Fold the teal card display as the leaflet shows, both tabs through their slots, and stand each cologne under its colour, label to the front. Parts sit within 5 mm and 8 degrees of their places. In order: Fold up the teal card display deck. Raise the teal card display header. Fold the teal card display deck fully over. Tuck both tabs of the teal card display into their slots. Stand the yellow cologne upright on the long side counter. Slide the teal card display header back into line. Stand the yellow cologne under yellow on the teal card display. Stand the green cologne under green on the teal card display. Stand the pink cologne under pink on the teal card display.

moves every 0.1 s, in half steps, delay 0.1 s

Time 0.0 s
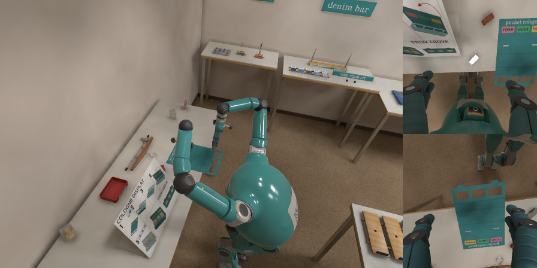C542 R542775552499600500465500406126t500425646i512574647m488574647e608730585 L490758488500600501536500593126t500575645i512426647m488426647e492719415

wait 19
B500498501
B499494503
B498488505
B497482508
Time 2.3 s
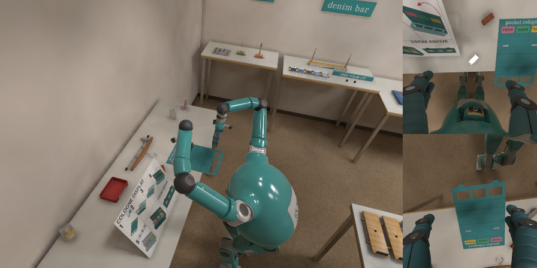C542 R542774553500600500466500406126t500425646i512574647m488574647e608730586 L490758488500600501535499594126t500575645i512426647m488426647e493719415

B497477511
B496473513
B496469514
B496466516
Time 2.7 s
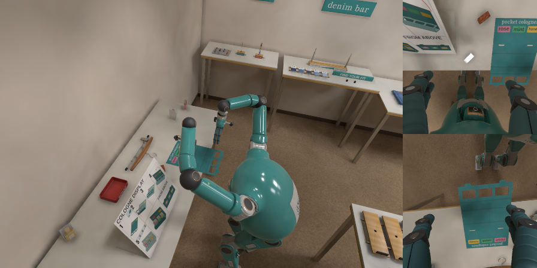C542 R544774561500600500469500405126t500425646i512574647m488574647e609730595 L494758494500600501532499595126t500575645i512426647m488426647e499719421

B495465517
B495465517
B495465516
B496467515
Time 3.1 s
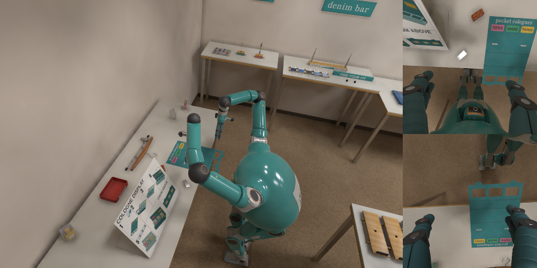C542 R546774572499600500474500404126t500425646i512574647m488574647e609730609 L500758503500600501527500596126t500575645i512426647m488426647e508719429

B496470514
B496473513
B497477511
B498482508
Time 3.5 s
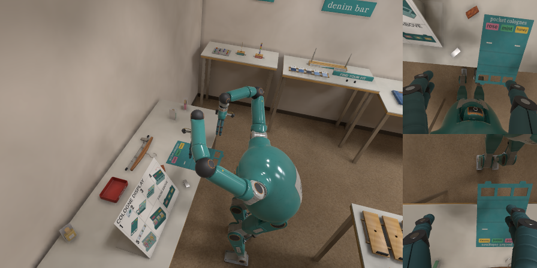C542 R547775581499600500478500403126t500425646i512574647m488574647e609730621 L504758511500600500523500597126t500575645i512426647m488426647e515719438

B498488505
B499494503
hold
hold
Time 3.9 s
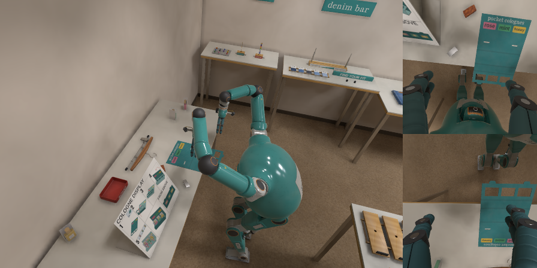C542 R548775585499600500479500402126t500425646i512574647m488574647e608730627 L506758513500600500522500598126t500575645i512426647m488426647e518719441

hold
hold
Rt500501500i500499500m500499500 Lt500499500i500501500m500501500
Rt500509500i500491500m500491500 L501504502500496500500t500491500i500509500m500509500
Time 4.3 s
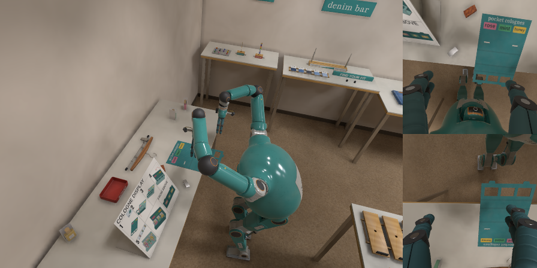C542 R548775584499600500479500402126t500425646i512574647m488574647e608730627 L505758513500600500522500598126t500575645i512426647m488426647e518719441

Rt500512500i500488500m500488500 L501508504500494500500t500488500i500512500m500512500
Rt500511499i500489499m500489499 L501516508502488499500t500489500i500511500m500511500
Rt500508499i500490499m500490499 L502524512502480499500t500492500i500511500m500511500
Rt500506500i500489500m500489500 L504534518504472499500t500494500i500511500m500511500
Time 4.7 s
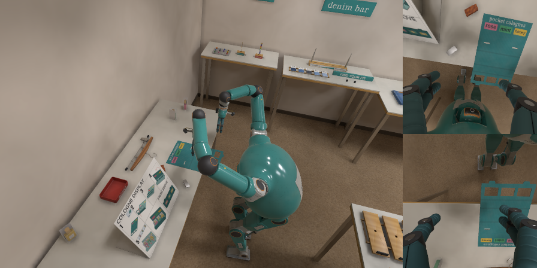C542 R548775584499600500479500402105t500438646i512560647m488560647e608730627 L506760514500600501515499599106t500562646i512439647m488439647e518719441

Rt500506500i500488500m500488500 L505540521504468501500t500494500i500511500m500511500
Rt500506500i500488499m500488499 L506544523504464501500t500494500i500511500m500511500
Rt500507500i500488494m500488494 L506546523504462501500t500493500i500511496m500511496
Rt500508500i500487489m500487489 L506548523506460500500t500492499i500511491m500511491
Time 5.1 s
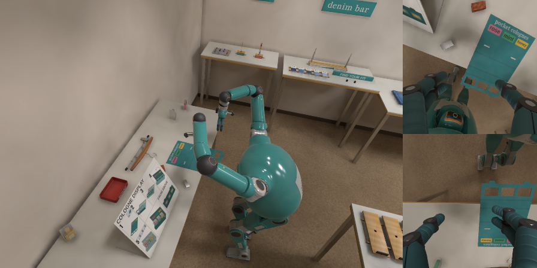C542 R548774584499600500479500402083t500446646i512546646m488546646e608730627 L507769519499600504490496599085t500555646i512453647m488453647e517720443

Rt500509500i500487486m500487486 L507548525506460500500t500492500i500513485m500513485
Rt500509496i500489490m500489490 L507546525505462502500t500491496i500511488m500511488e501498515
Rt500509492i500490495m500490495 L507546525505462502500t500491493i500511493m500511493e504494518
Rt500509488i500492498m500492498 L507546525505460502500t500491489i500509497m500509497e502498518
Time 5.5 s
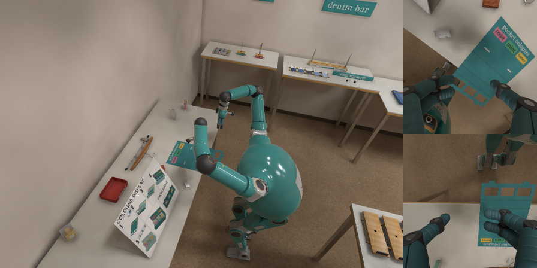C542 R548774584499600500479500402056t500457643i512529632m488529632e608730627 L508779525496600508462492592058t500544644i512469632m488469632e516721445

Rt500512487 L507548525505460502500t500488487i500506499m500506499
Rt500510492 L507546525503462503500t500490491i500504500m500504500
Rt500508496i500499500m500499500 L506546523503462503500t500492495i500502500m500502500
Rt500506499 L507546525504460505500t500494499
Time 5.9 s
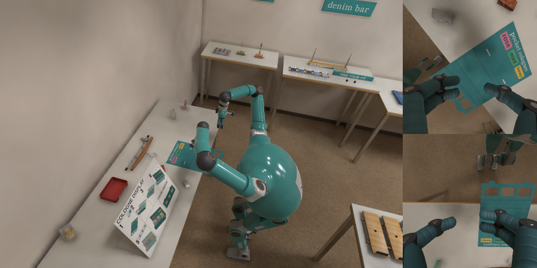C542 R548775584499600500479500402036t500470630i512523630m488523630e608730627 L510790531492599509437488577036t500530630i512477631m488477631e517721450

Rt500498502 L507546525504460505500t500495500
Rt500503500 L507546525503462503500
L504546524503462503500
L504544524504462505500
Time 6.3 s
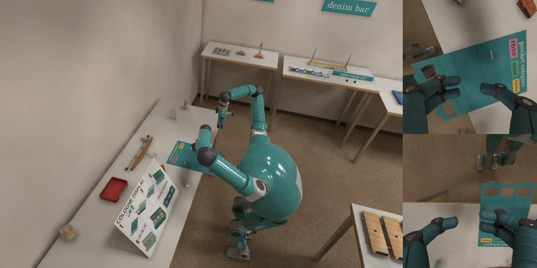C542 R548774584499600500479500402033t500473630i512523631m488523631e608730627 L511800536487599508418484554030t500525630i512477631m488477631e517722458

L506540523502464506500
L506536519501470504500
L503528516501478504500
L501518510501486502500
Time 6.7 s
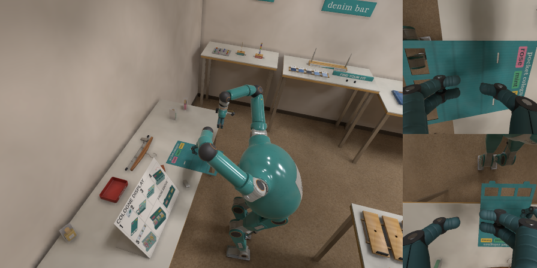C542 R548775585499600500479500402030t500476629i512523631m488523631e608730627 L512809541482598506407481533030t500524630i512477631m488477631e519722467

L500510506500490500500
L501506502
hold
hold
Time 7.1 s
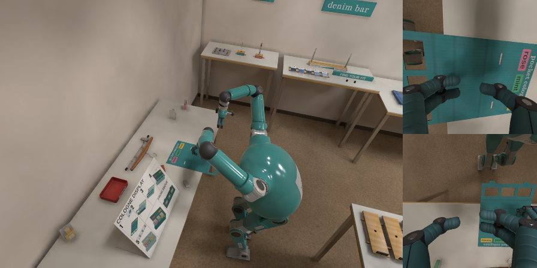C542 R548775584499600500479500402030t500476629i512523631m488523631e608730627 L512811542481598505406480527030t500524630i512477631m488477631e520723470

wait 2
R496500501499500503500
R489502504498502505500
R482504508494502508500
R472504512494504513500
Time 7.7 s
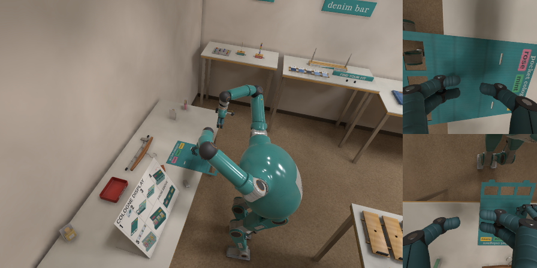C542 R547775585498600499479499402030t500476629i512523631m488523631e608730627 L512811542481598505406480527030t500524630i512477631m488477631e519723470

R465504514491504516500e506516511
R457506517489504518500e509520514
R448508522489506523500e506528517
R441508526488506527500e505536520
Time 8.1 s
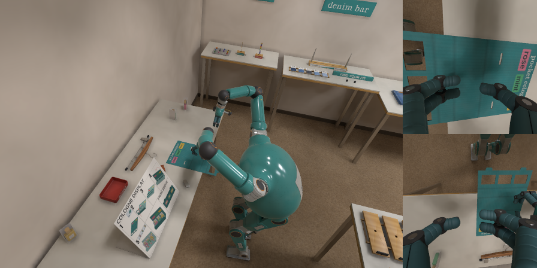C542 R539776588486599493477490403030t500476629i512523631m488523631e609734630 L512811542481598505406480527030t500524630i512477631m488477631e520723470

R434508529487506530500e503540522
R429508533486506532500e500546523
R423510535486506534500e493550522
R415510535487506536500
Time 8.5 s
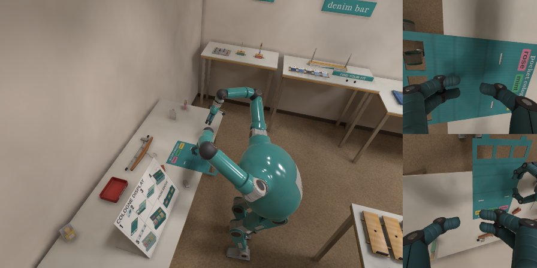C542 R524777594465592484476475406030t500476629i512523631m488523631e610742634 L512810542481598505406480527030t500524630i512477631m488477631e520723470

R411512537488506538500e486562522
R409514535490504539500e480570522
R405516530491502541500e472572518
R400518522493500542500e467570514
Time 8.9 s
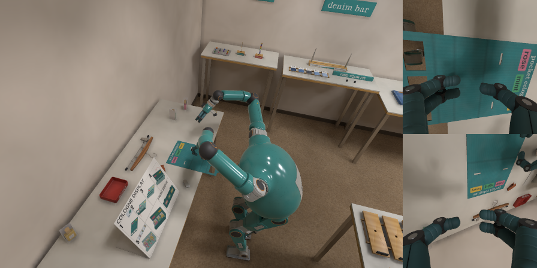C542 R505780602441578478481461410030t500476629i512523631m488523631e607755639 L512811542481598505406480527030t500524630i512477631m488477631e520723470

R396520512496498544500e458568508
R398520497498496543500e454566503 Le500500500
R400522479500492544500e446566497
R402522460503488546500e440564491
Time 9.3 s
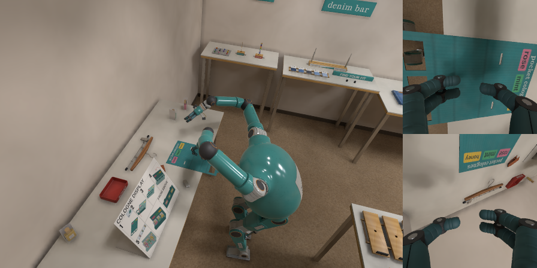C542 R482783604421555474497453412030t500476629i512523631m488523631e598770641 L512811542481598505406480527030t500524630i512477631m488477631e520723470

R406520435505484547500e431558483
R413512411509480550500e426554476
R421500400509478552500e425548471
R434478419508480554500e433536470
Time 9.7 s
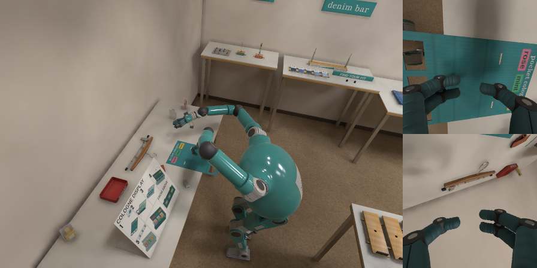C542 R461787591410527465523461411030t500476629i512523631m488523631e583783637 L512811542481598505406480527030t500524630i512477631m488477631e520723470

R448458448507486557500e447522474
R459446461518488564500
R469440452542488572500
R479442438561488579500
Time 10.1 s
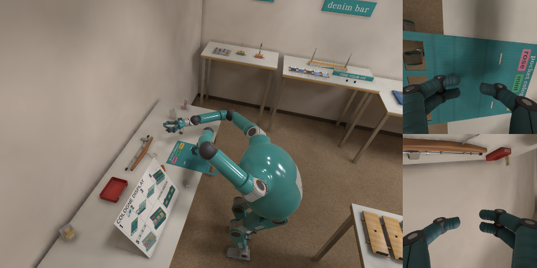C542 R449778577411492454546484413030t500476629i512523631m488523631e570788631 L512811542481598505406480527030t500524630i512477631m488477631e520723470

R491452423570488580500
R501468411571486579500
R511484403573484577500
R520500398572480575500
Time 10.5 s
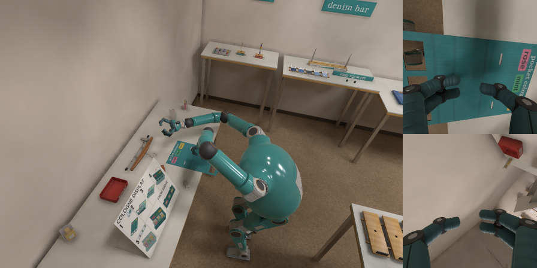C542 R447767560429471436543554428030t500476629i512523631m488523631e559788624 L512811542481598505406480527030t500524630i512477631m488477631e520723470

R526520398571476573500
R530538403571472571500
R534552412572468568500
R534564425571466565500
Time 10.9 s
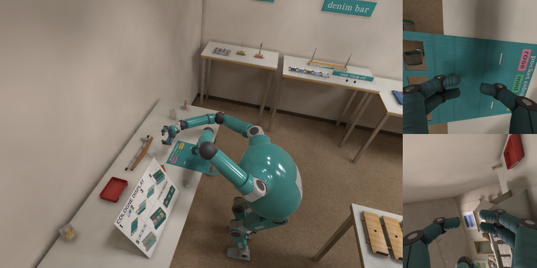C542 R453771538457481412507597475030t500476629i512523631m488523631e548785615 L512811542481598505406480527030t500524630i512477631m488477631e520723470

R531574443569462559500
R529580461569460553500
R525582479567460547500
R521580495565460543500
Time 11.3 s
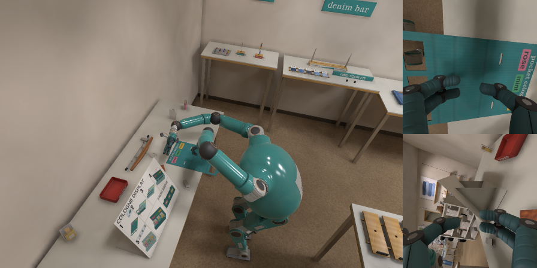C542 R461788524485518403463590522030t500476629i512523631m488523631e540778606 L512811542481598505406480527030t500524630i512477631m488477631e520723470

R516574509562458538500
R511566526562458532500
R505556539560462526500
R502544548556464523500e483474463
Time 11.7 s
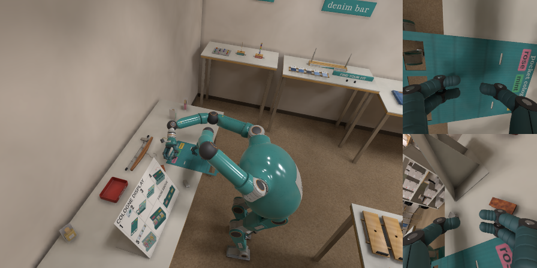C542 R465805526502559419430559541030t500476629i512523631m488523631e534770598 L512811542481598505406480527030t500524630i512477631m488477631e520723470

R501534552553468518500
R498524556549470513500
R496514556546474510500
R495504554542476507500
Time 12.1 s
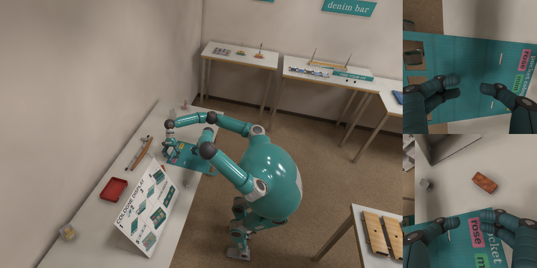C542 R465814539509586450413531539030t500476629i512523631m488523631e531764590 L512811542481598505406481527030t500524630i512477631m488477631e520723470

R497496552540480505500e491480474
R497492546535484503500e494486477
R497490541528486503500e494488483
R497488535524488502500
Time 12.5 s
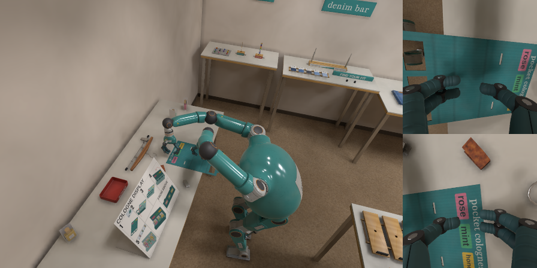C542 R464814551511597479407517532030t500476629i512523631m488523631e529760585 L512811542481598505406481527030t500524630i512477631m488477631e520723470

R499490528519492500500
R498492520515494499500
R498494513511496501500
R499496509
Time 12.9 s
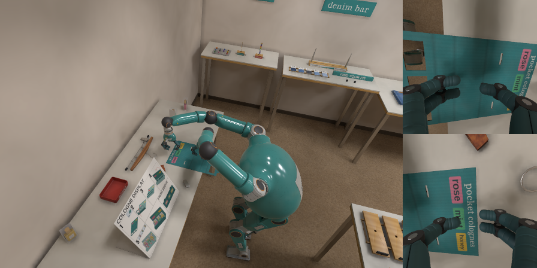C542 R464812557511599494405512527030t500476629i512523631m488523631e529757582 L512811542481598505406480527030t500524630i512477631m488477631e520723470

hold
hold
hold
R501514497 L500514500
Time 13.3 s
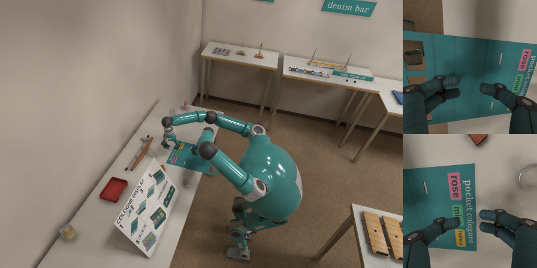C542 R464811559511599497404511527030t500476629i512523631m488523631e529757582 L512811542481598505406480527030t500524630i512477631m488477631e520723470

R501528496 L500530500
R501542496502502499500 L499542498500502500500e498510511
R502544495 L499546498e496514514
R503538497 L500540500
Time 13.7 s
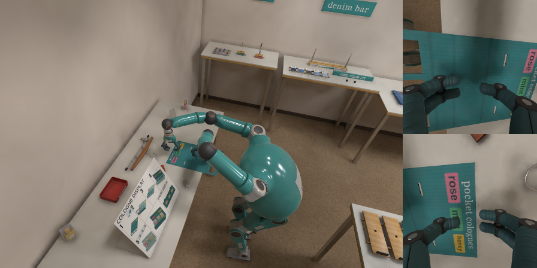C542 R464816558511599497405511528030t500476629i512523631m488523631e529759582 L512816542481598505406481527030t500524630i512477631m488477631e519725472

R502530499 L500532500
R500520500 L499522498
R500516500 L500516500
L500510500
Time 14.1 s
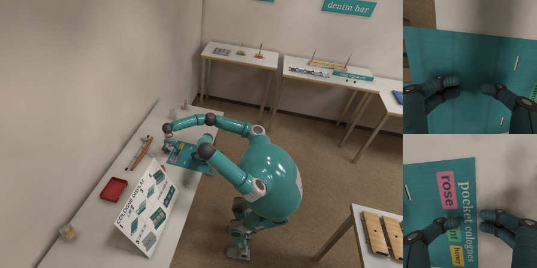C542 R464823558511599497405511528030t500476629i512523631m488523631e528763583 L512824542481598505406480528030t500524630i512477631m488477631e518728474

hold
L498506501i500499501
L498506501m500498502
Li500498502
hold
R498504501
R498506501 Lm500497503
R500510500i500501501 Li500497503
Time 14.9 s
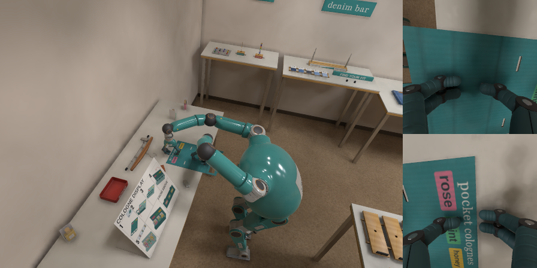C542 R464824557511599497405511528029t500476629i512522630m488522630e528763583 L512824542481598505406481528029t500524630i512478630m488478630e517729474

R500510500m500501501
R500510500499500498500
Ri500502502m500502502 Lm500497503
Li500497502
Ri500503502 Lm500496503
hold
Rm500503502 L498506501i500496502
R501506502i500503503 L500498500
R503502503i500504503m500503503 L504490499m500496502
L525486493501500502500i500498501
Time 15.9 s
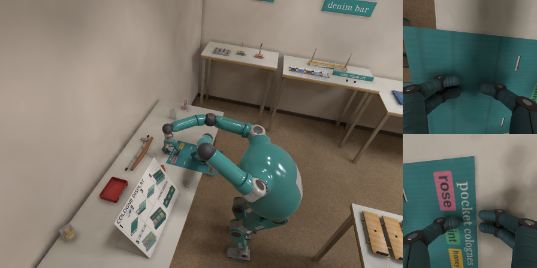C542 R464824557510599497405511528029t500476629i512522630m488522630e528763583 L512823542482598505406481528030t500524630i512476631m488477632e517728473

R501504504m500503502 L546488486i500501499m500500499
Ri500503502 L561492481i500502498m500502498
L567498479e513482502
L569500481i500502499m500502499e500500500
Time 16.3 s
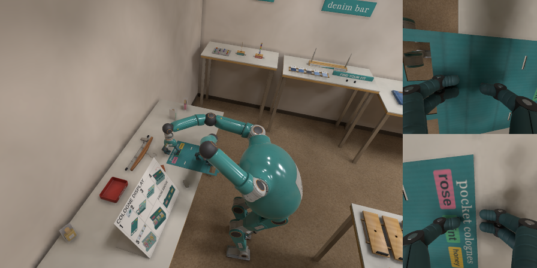C542 R464824558510599497405511528030t500476629i512523631m488523631e529763584 L521821539481598506406480528032t500524630i512475631m488475632e520724473

L568500481i500501500e492512501
L567500479500500500500e500504506
Ri500502501 L565502480e504502511
L552508484498500501500e496514514
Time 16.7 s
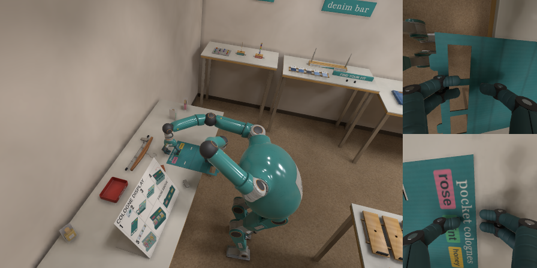C542 R464824558511599497405511528030t500476629i512523631m488523631e529763584 L536821535480598506406479528030t500524630i512477631m488477631e521724473

Rm500502500 L533516491e494518515
Rm500501500 L514518497
L502518499
Ri500502501 L498512501
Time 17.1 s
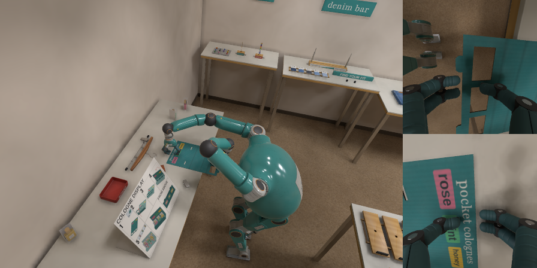C542 R464824558511599497405511528030t500476629i512523631m488523631e529763584 L544823533480598506406479528030t500524630i512477631m488477631e520726476

L498504501
hold
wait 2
R504506501m500501501 L492500503
R510504499i500501501 L487500505
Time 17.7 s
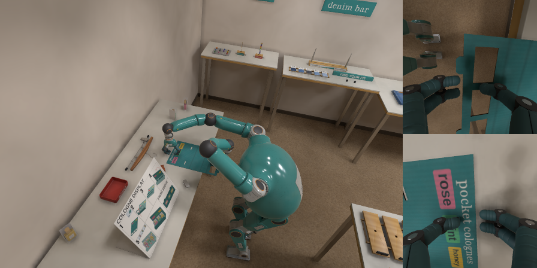C542 R464824558511599497405511528031t500476629i512523631m488524631e529763584 L544825533480598506406479528030t500524630i512477631m488477631e520727477

R512504498 L485500505
R510506499m500499500 L487498505
R506506498m500499500 L491496503
R506506498i500499500m500498500 L491496503
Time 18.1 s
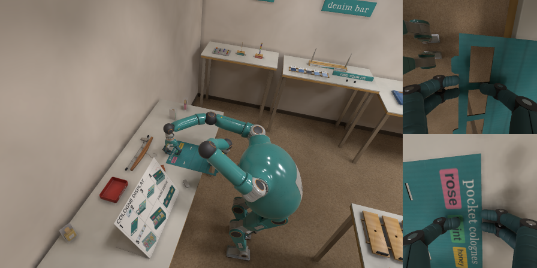C542 R466824557510599497405510528032t500476629i512525631m488525631e529762586 L541824533480598505406480528032t500524630i512476631m488475631e519728476

Ri500498500m500497500 L491494503i500502499
L492490503i500504499m500504499
Ri500496499m500495499 L494486502500500494500
L493482504497500486500i500506498m500506498
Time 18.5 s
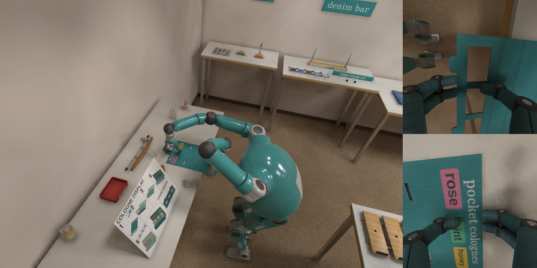C542 R466824557510599497405510528033t500476629i512526631m488526631e530762586 L541823534481598505406480528033t500524630i512474632m488474632e519727475

Ri500495499m500494499 L491480503495500485500i500506498m500506498
Ri500495499m500494499 L491474503495500485500i500507498m500507498
Ri500495499 L486468507497500486500
Ri500494499m500493498 L478464510499500490500i500508497m500508498
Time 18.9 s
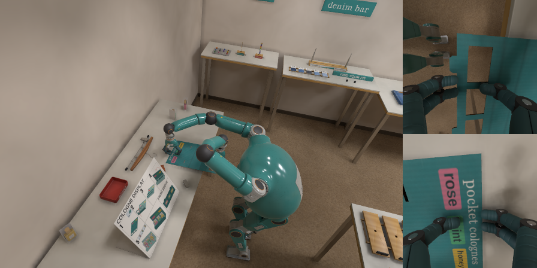C542 R466824558510599497405510528033t500476629i512525631m488525631e530762586 L540818534493600502404492529033t500524630i512474632m488474631e516729470

L468462511497498492500i500509497m500508497
Rt500501499i500496498m500495498 L461466511497498492500i500510496m500510496
Rt500503499i500495498m500494498 L462472513497500492500i500510496
Rt500506498i500493497m500493497 L460476514499500496500m500509497
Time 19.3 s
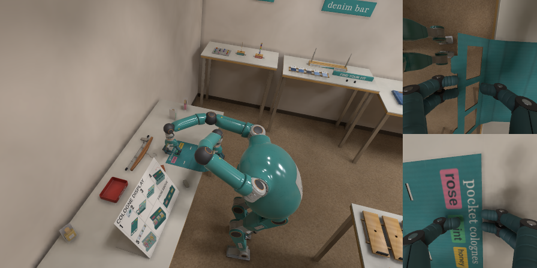C542 R466824558510599497405510528032t500476629i512526631m488526631e530762586 L535810535500600500404500528031t500524630i512476630m488476630e514729467

Rt500505498i500492497m500492497 L466482512500500500500i500507498
L473488507503500508500
Rt500495502i500501501m500500501 L480492505506500517500i500502500m500502500
Rm500502502 L485494505506500523500i500500501m500500501
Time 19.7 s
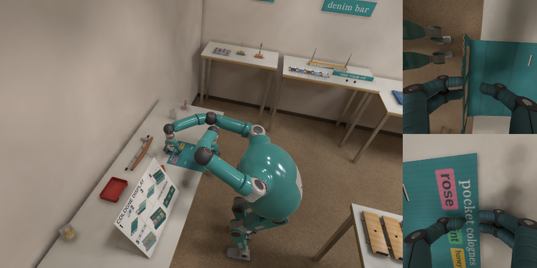C542 R466824557511599497405511528022t500481627i512520629m488521629e530763586 L529806537497600501404497528024t500524630i512483628m488483628e514730465

Ri500503502m500503502 L485498505508500529500i500499501m500498502e525464506
Ri500503502 L486508503508500531500t500502500i500496502m500495502e527466510
L490524501i500494502m500494502
L494542502499500498500m500495501
